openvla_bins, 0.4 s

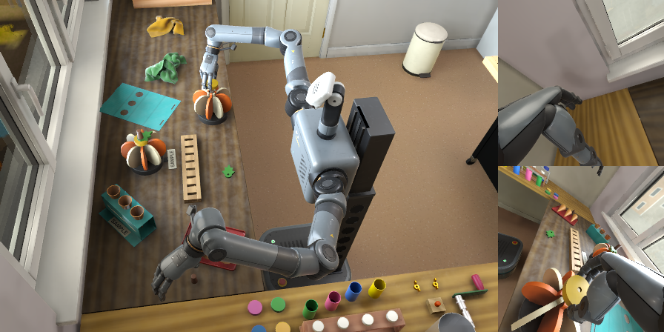R -175 -389 2006, -4 62 78, -35 72 -59, 51, tips 17 13 123, 27 82 124, 6 80 124, -13 42 57. L -199 300 1178, -3 62 78, 83 -42 37, 96, tips 17 13 122, 29 -106 123, 6 -107 125, -18 -107 121. Base. Camera 1541, 3 -62 -78

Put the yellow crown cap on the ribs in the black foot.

127 133 133 130 128 128 98 128 128 128 128 128 128 128 128 128 128 128 128 128 128 128 128 128 128 255 128 128 128 128 128 128 128 128 128 128 128 128 128 128 128
